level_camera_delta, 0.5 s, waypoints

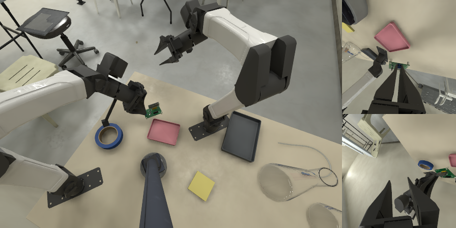R -47 422 470, -87 47 -17, 45 60 -66, 42. L -111 519 277, 69 73 5, -38 30 88, 9. Camera 626, 0 89 46, 100 0 0

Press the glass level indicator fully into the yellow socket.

L524518484519557501495
